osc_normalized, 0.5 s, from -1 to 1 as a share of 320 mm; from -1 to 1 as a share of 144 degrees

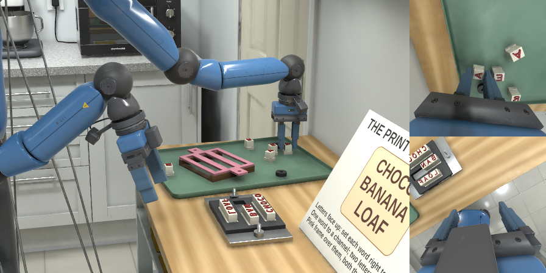R 405 -158 149, 34 6 -94, 17 -99 0, 94. L 552 529 33, -1 0 -100, -93 -37 1, 28. Base. Camera 866 -1338 661, -28 91 -31, 96 29 0

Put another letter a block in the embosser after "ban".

[0.000, 0.000, 0.000, 0.000, 0.000, 0.000, -1.00, 0.001, 0.001, -0.004, 0.000, 0.001, 0.000, 1.00, 0.000, 0.000, 0.000]
